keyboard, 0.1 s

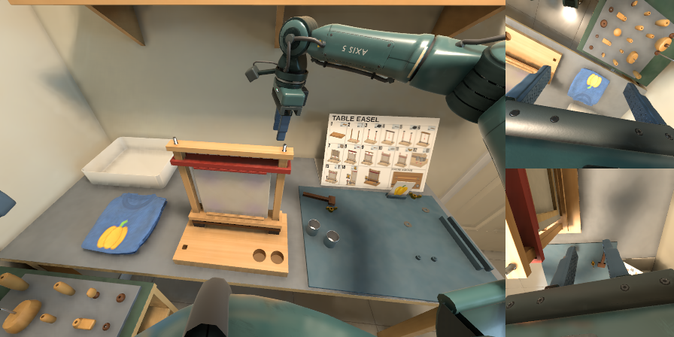R 70 259 448, -9 100 3, -9 -4 100, 39. L -340 168 122, 0 100 0, -99 0 -17, 110. Base. Camera 607, 0 66 75, 100 0 0

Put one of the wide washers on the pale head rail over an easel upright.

R> d1 f1 z5
